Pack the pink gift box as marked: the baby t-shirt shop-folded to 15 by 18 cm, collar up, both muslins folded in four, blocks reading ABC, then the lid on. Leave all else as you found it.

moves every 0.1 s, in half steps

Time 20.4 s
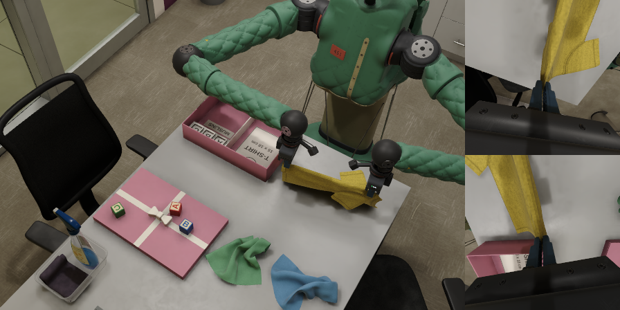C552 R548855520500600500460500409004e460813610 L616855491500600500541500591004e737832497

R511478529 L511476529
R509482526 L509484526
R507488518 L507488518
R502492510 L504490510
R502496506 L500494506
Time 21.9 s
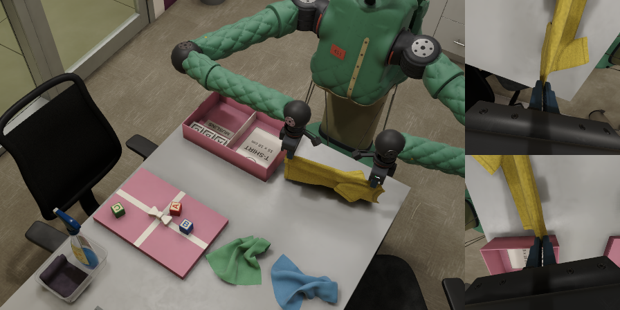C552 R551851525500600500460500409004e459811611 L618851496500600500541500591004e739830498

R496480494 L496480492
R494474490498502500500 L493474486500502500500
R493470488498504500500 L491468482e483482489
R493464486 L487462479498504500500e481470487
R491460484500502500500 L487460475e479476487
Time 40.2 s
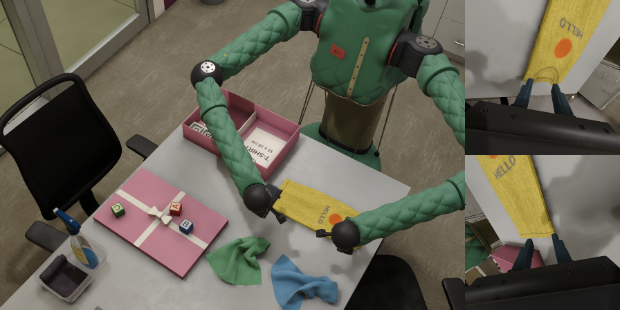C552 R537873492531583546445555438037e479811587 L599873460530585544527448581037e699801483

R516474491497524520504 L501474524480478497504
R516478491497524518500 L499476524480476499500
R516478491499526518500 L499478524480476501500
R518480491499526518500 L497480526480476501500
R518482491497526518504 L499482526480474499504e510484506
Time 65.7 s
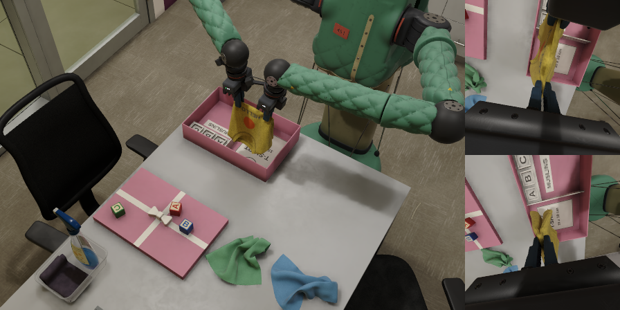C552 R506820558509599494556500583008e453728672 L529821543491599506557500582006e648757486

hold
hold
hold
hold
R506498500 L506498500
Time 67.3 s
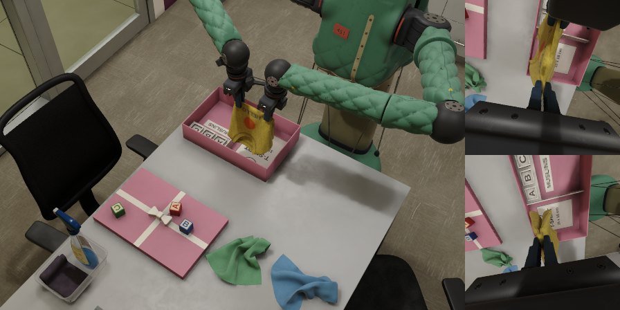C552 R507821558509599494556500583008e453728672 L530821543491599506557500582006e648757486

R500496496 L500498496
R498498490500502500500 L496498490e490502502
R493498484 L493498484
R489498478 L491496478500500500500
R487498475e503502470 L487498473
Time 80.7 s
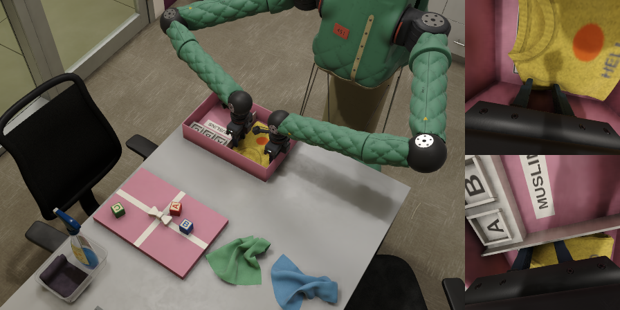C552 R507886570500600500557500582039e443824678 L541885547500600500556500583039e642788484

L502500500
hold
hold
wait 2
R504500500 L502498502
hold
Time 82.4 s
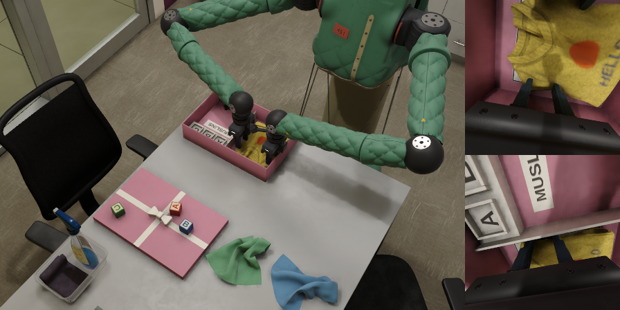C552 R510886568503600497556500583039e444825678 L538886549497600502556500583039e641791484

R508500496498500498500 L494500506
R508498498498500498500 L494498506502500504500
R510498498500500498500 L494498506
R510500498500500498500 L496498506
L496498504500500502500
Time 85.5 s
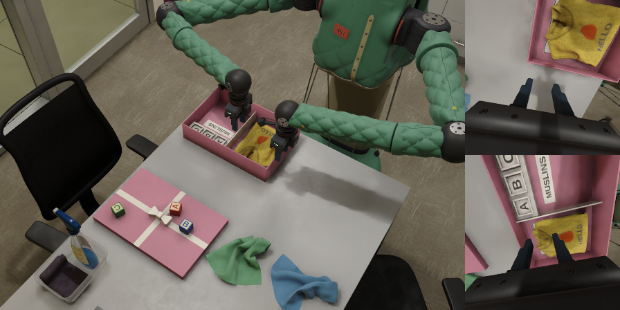C552 R506854564502600499556500583040e441812672 L543854529498600502556500583039e659773482

R498494492 L518494465
R498496494500500502500 L515496471498500498500
R498496498500500502500 L509496480
R500496500500500502500 L507496488
R502496500 Le496500500
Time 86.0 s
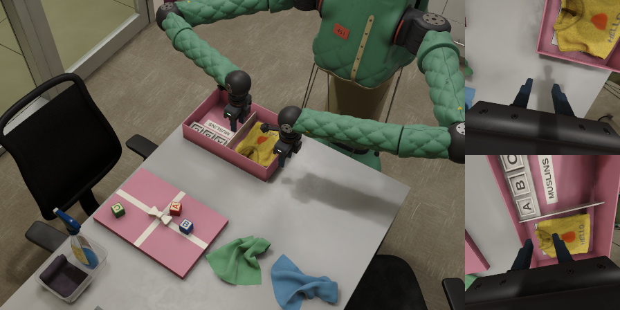C552 R505854563500600500556500583040e441812670 L546854522500600501556500583039e663773481

hold
hold
hold
R504496496500498500500 L504498494
R504496490500496500500 L505496484
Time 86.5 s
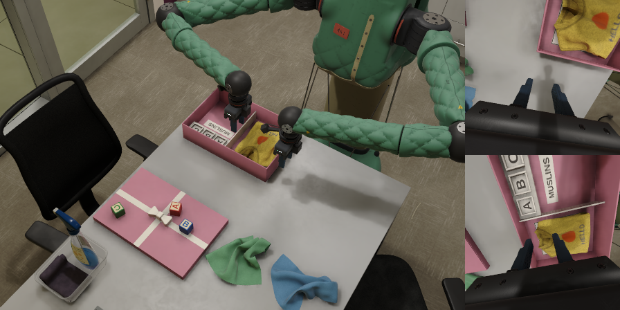C552 R505854562500600500555500583040e441811670 L546854521500600501556500583039e663772481

R505496482500492502500 L507496470
R509496474500488502496 L508496458498498500497
R510496461500484500500 L511496443
R510496453500480500494 L513496431500498500496
R514496449500478500500 L514496425500496500500e520506499
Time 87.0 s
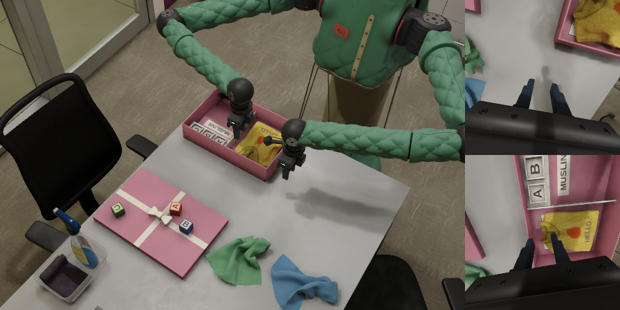C552 R507853552500600500543500590034e443812661 L548854506500600501555500584033e669773481

R514496447500478500500 L514496425e518504499
R514496447500478500500 L512496425498498500500e510506500
R515494443500478502495 L512496423500498500496
R517496441498478502500 L510496423500496500500
R517496441498476500500 L510496423
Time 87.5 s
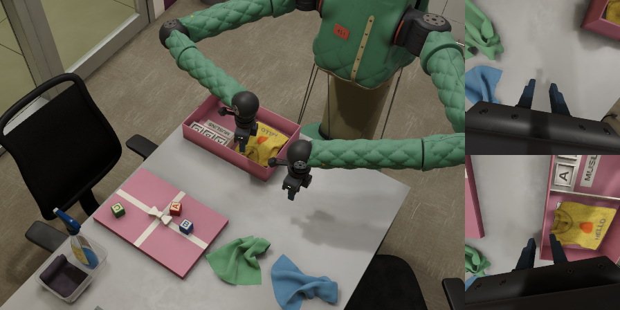C552 R510853536500600500522500597029e446812645 L551853485500600501552500585029e675774481

R517498439500474500500 L508496424498498500500
R519498437500476500500 L508496424498496500497e490510498
R521496435498476500500 L506496424e486508499
R521496433498474500497 L506496424498496500500e486510499
R523498431500474500500 L504498426e482512499
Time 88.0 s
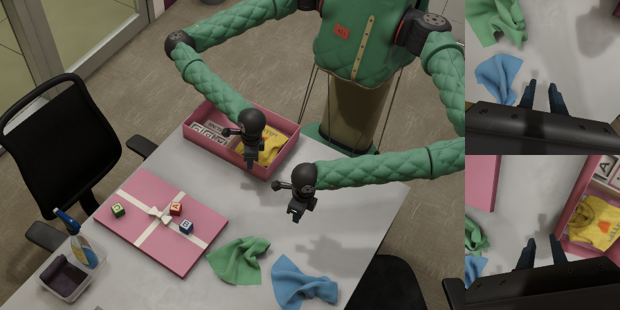C552 R516853518500600501498499600029e453812628 L553853463500600500550500587026e677775481

R525498429500474500500 L502496426500496500500
R525500427498472500500 L501498428500496500500
R525502429498474500500 L499502434498496500500
R527504429498474500500 L497506438498496500500
R527508431498474500500 L497508440498496500500e462516500
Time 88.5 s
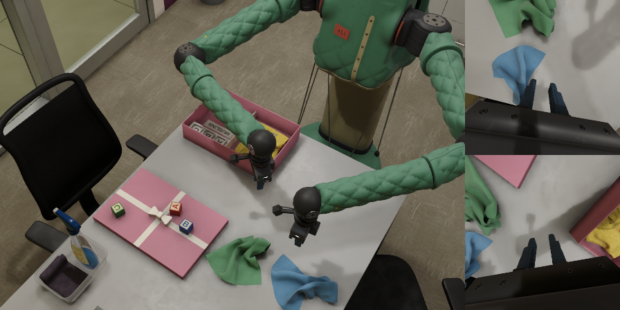C552 R523855497500600501473499596026e463811610 L553855444500600500547499588026e674777480

R525512433498476500500 L495510442498496500500e456514500
R527514433498476500500 L495512444498496500500
R527516435498476502500 L496514448
R529518433498476500500 L496518448498496500500
R527520433500478500500 L496520450
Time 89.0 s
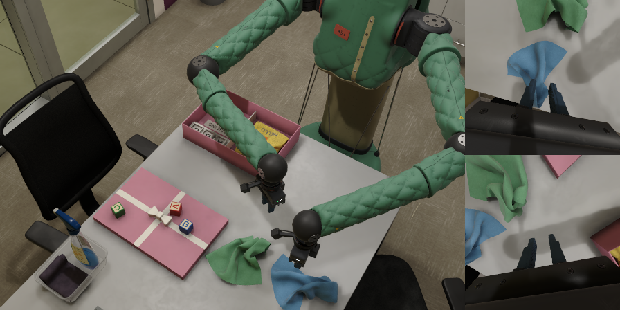C552 R530860477500600501451499587026e475811593 L552860428500600500543500590026e667781480

R525522435500480500500 L496520452500496500500
R529524437498478500500 L494522454
R529526437498478500500 L494524454498498500500e438532505
R525526437498480500500 L494524454e438530507
R527528437498482500500 L494526456
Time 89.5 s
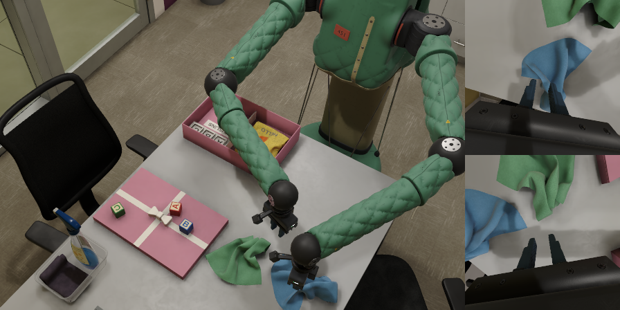C552 R538868459500600501435499576026e491811579 L550867414500600500542500591026e657786481

R525532441498484500500 L496530460498498500500
R523534445498484500500 L496534464
R518532457498488500500 L497532470
R515528469498492502500 L495528480
R507520482498496502500 L497516488
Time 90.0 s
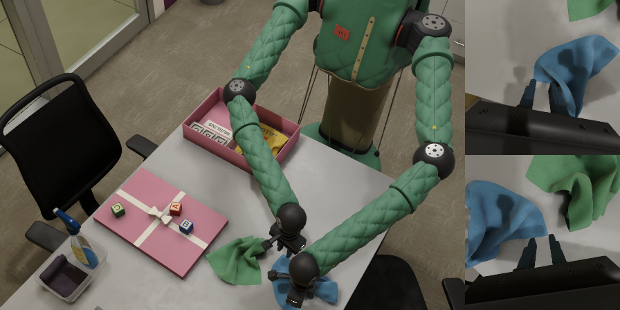C552 R543877446499600501427499568026e507813568 L549877405500600500541500591026e648793482

R506510490498498500500 L498508496
L500502500
hold
hold
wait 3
R498496504
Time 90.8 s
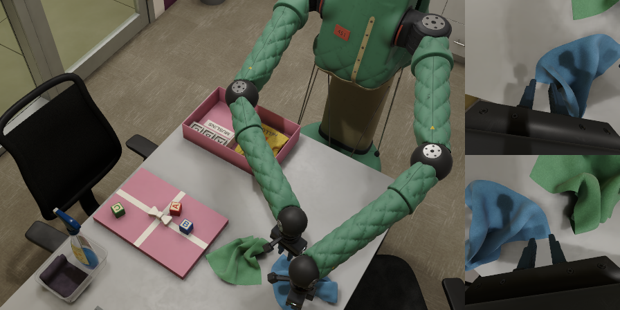C552 R543879445500600500426499568026e509814567 L549878404500600500541500591026e647795483

R496496504
L500494504
R500496504
hold
L500496504
R500500502 L500500504
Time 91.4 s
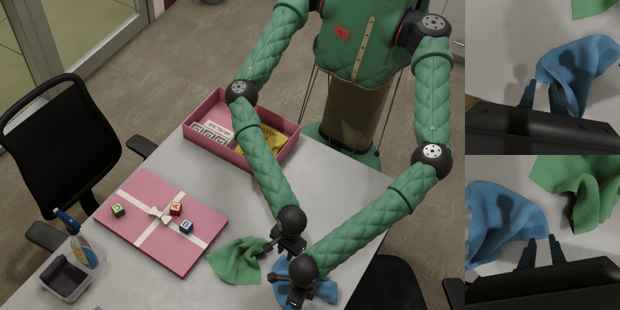C552 R543879445500600500426499568026e509814567 L549878404500600500541500591026e647795483

R500504502 L500504504
R500510504 L500510504
R500516504 L500516504
R502518502 L500520504e461530512
R502520502 L500520504e454528510
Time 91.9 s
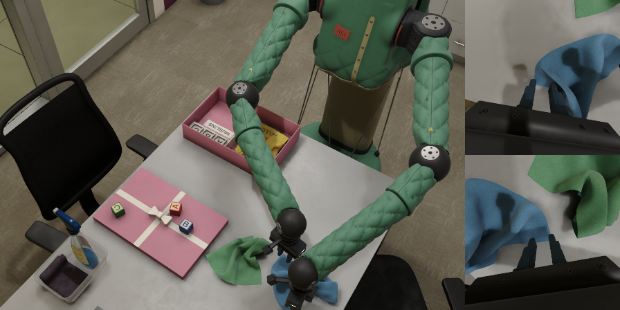C552 R543883445500600501426499568026e510816567 L549883405500600500541500591026e646797483

R502520504 L500518504
R502518504500498500500 L500518504
R502510502 L500512504
R502506502 L500506504
L500500504
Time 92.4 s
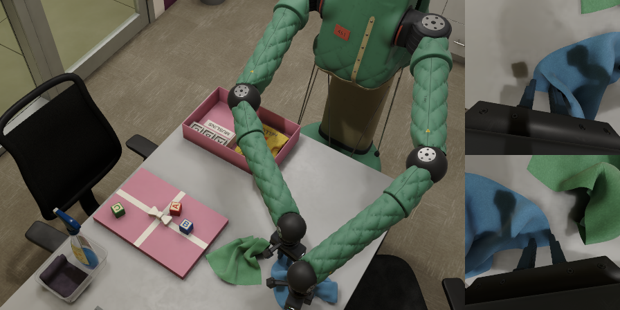C552 R544888444500600501426499567026e511818567 L549888405500600500541500591026e645799483

hold
hold
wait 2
R500498504 L500498504
R500500504 L500500504
R500502504 L500502502
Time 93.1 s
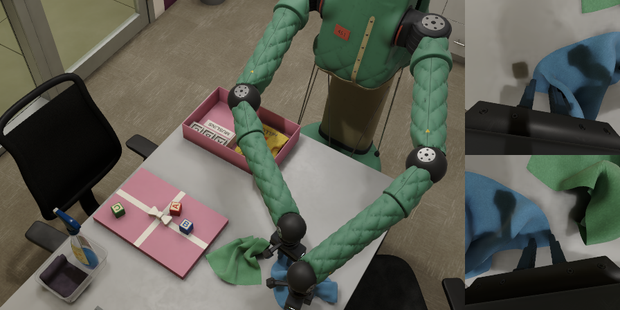C552 R544888445500600501426499567026e511818567 L549888405500600500541500591026e645800483

R500502502 L500502502
R500504502
L500504504
hold
hold
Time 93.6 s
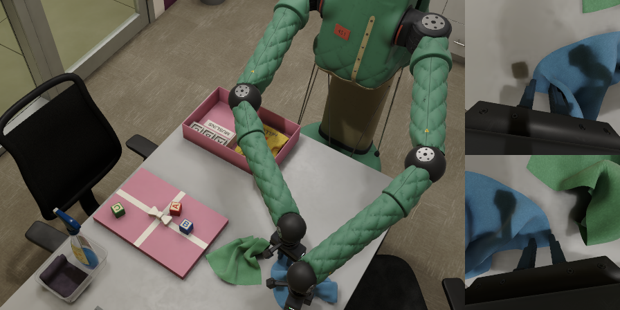C552 R544888445500600500426499567025e512819567 L549888405500600500541500591026e644800484

hold
R500502504
L500502504
R498502502500500500495 L500502504500500500494
hold
R500502504
hold
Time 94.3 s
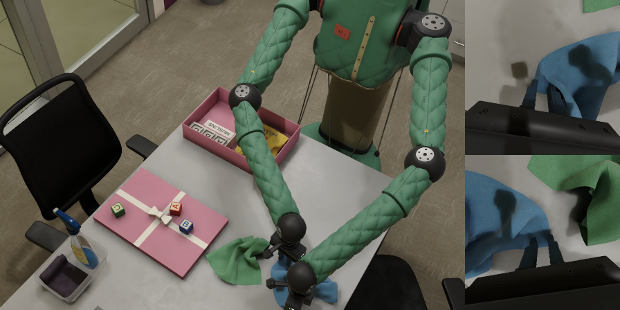C552 R544888444500600500426500567021e512819567 L549888405500600500541500591020e644800484

R498502504500500500496 L502502504500500500496
hold
R498502504500500500494 L500502504500500500494
hold
R498502504500500500494 L500502506500502500494
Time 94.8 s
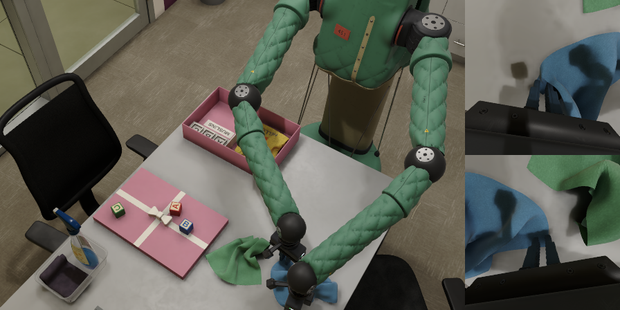C552 R544888444500600500426500567012e512819567 L549888405500600500541500591012e644800484

R500502504500500500494 L500502504500502500494
R500502504500500500495 L500502504
hold
L500502504500500500495
hold
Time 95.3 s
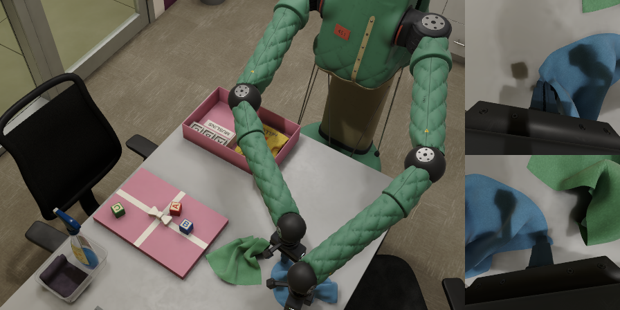C552 R544888445500600500426500567000e512819567 L549888405500600500541500591002e644800484

hold
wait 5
R500498504
R500496504
R500492502
R500486502500500500519
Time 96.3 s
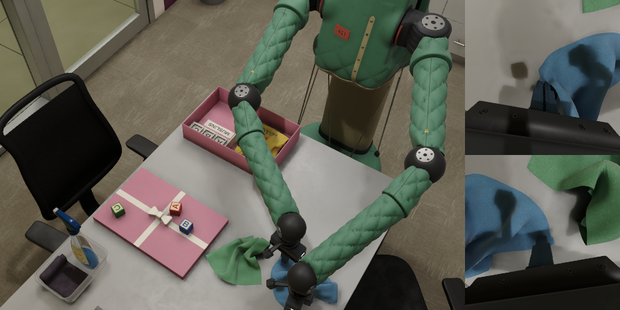C552 R544888444500600500426500567000e512818567 L549888405500600500541500591002e644800484

R500482502
R500482502500502500535
R502486502
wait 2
R500496504
hold
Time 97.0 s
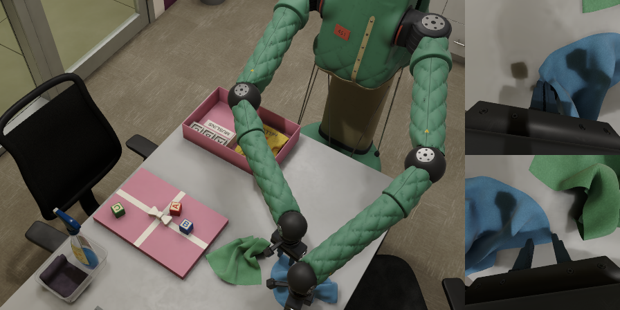C552 R544885444500600501426500567036e511817567 L549888405500600500541500591002e645800484

hold
hold
R502498502498500500500
R502498500498500500497
R504500498
R506502496
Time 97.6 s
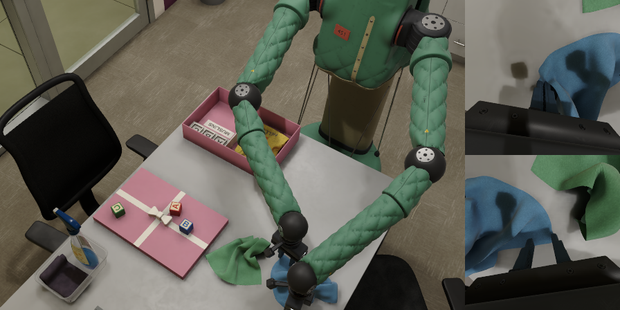C552 R545886443500600500426500567033e512817567 L549888405500600500541500591002e645800484

R506506498
R500508502
R498506504
R498502504
R500500502
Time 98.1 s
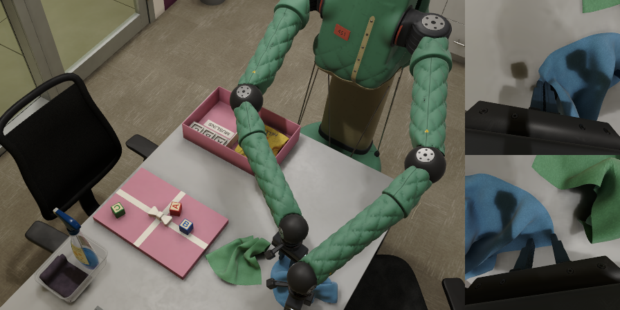C552 R545888443500600500426500567033e513818566 L549888405500600500541500591002e645800484

hold
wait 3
R500500504
R500504504
R500504504
R500506504
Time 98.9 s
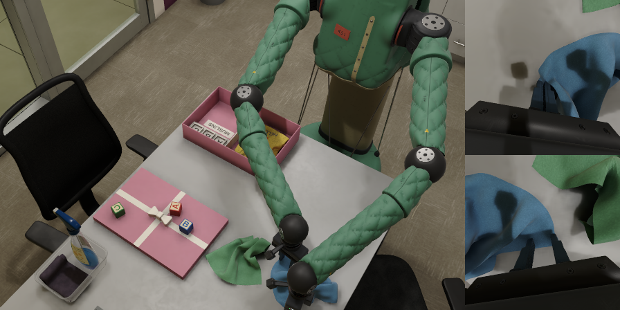C552 R545888443500600500426500567033e514818566 L549888405500600500541500591002e644800484

hold
hold
R500504504
hold
hold
hold
hold
R500504504500500500496
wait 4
R500502504
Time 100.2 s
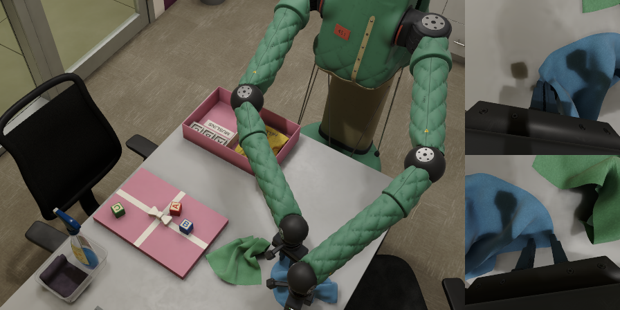C552 R545888443500600500426500567029e514818566 L549888405500600500541500591002e644800484

R500504504500500500496
hold
hold
hold
R500502504500500500496
R500504504
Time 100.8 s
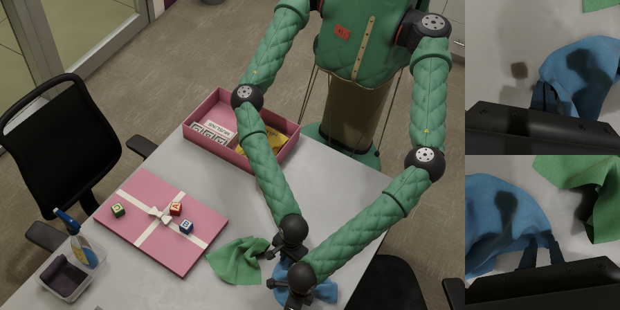C552 R545888443500600500426500567022e514818566 L549888405500600500541500591002e644800484

hold
hold
R500504504500500500497
hold
hold
hold
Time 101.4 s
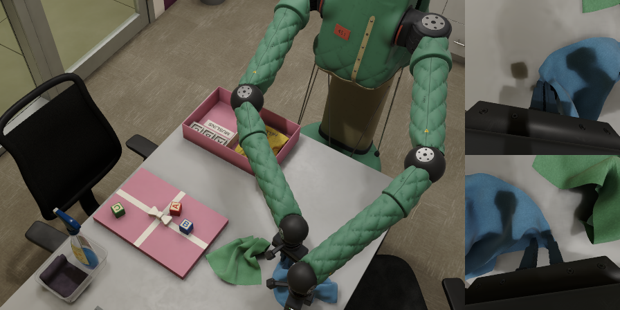C552 R545888443500600500426500568020e514818566 L549888405500600500541500591002e644800484

R500504504500500500495
hold
hold
hold
R500502504498500500497
hold
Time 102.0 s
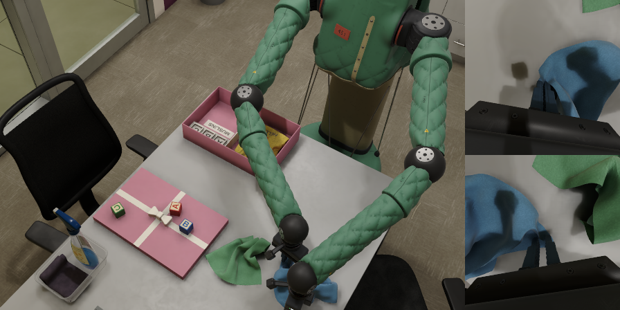C552 R545888443500600499426500568013e513818566 L549888405500600500541500591002e644800484

R500504504500500500500
hold
R500504504500500500494
R500504504500500500494
hold
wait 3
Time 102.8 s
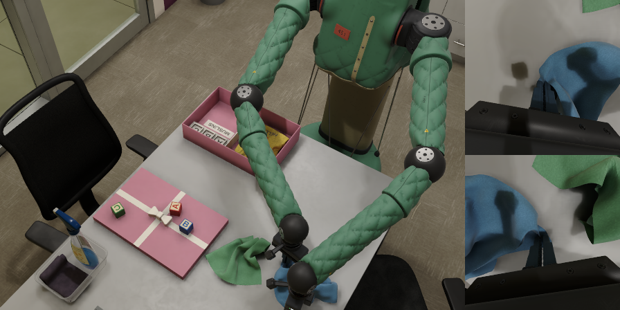C552 R545888443500600499426500567005e514818566 L549888405500600500541500591002e644800484

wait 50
R500500504 L500498504
R500494504 L500494504498502500500
R502486504500500500495 L500484506498504500500
R502474506 L502474506500506500500
R502462508 L502460506500510500500
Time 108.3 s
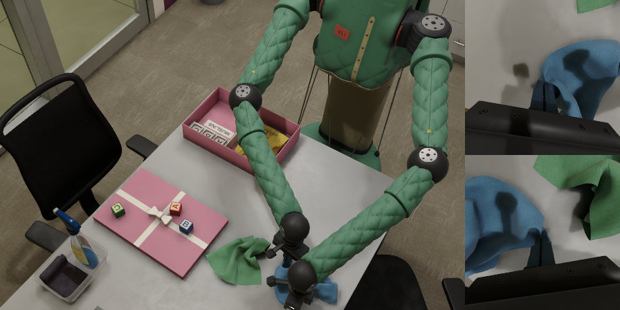C552 R546885443499600500426500567002e512817566 L549885405500600500545500589002e646799483

R504456508 L502454506500512500500
R508450510 L502448508500516500500
R511444512 L504446508500520500500
R515444515 L506442510500522500500e484486501
R519446521500498500500 L507444514500524500500e486480501
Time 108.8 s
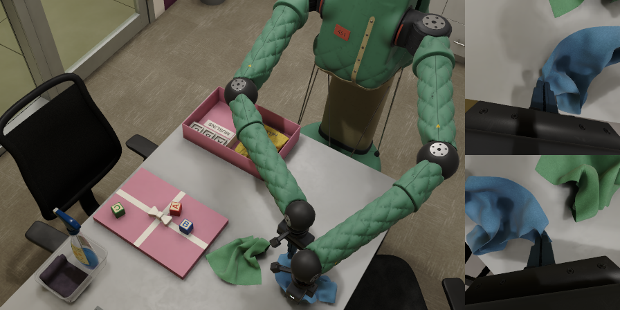C552 R549872446499600499426500567002e509811567 L550872406500600500560500580002e651792482

R521448525 L509448520500526500500e496490500
R525448527 L511448522500528500500e502492500
R529454529 L513452523500528498500
R529456529500498498500 L513452523500528498500
R529458531 L513458527502528500500
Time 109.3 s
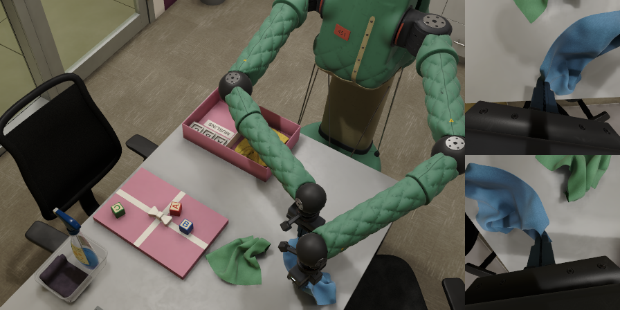C552 R556859453500600499425501566002e504806569 L553859412500600500579500561002e659784481

R530458533502498500500 L515458527500530500500
R534458532502496500500 L513460529500528500500
R534458534 L515460529500528500500
R534460536500498500500 L515460529502528500500
R534462534500498500500 L515460531500528500500e508492500
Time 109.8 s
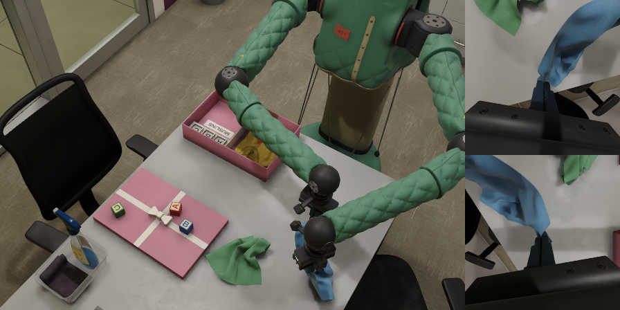C552 R565849462499600499424500564002e500802571 L557849419500600500593500538002e668780480

R532462535 L515462531500528500500e506488500
R532462535500498500500 L515462531500526500500
R534462534 L515460531500526498500
R534462534502498500500 L515460529500526498500
R534462534502498500500 L515462531502526500500
